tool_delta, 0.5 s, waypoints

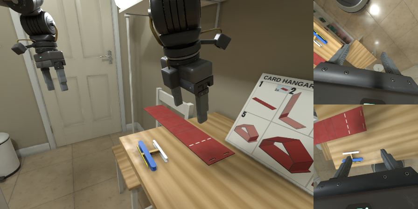R 78 146 341, 22 95 22, 47 9 -88, 78. L -363 157 552, 11 99 -9, -84 14 52, 86. Camera 374, 0 37 93, 100 -1 0

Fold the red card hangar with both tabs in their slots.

R504511507519518582481 L497547505507483489486
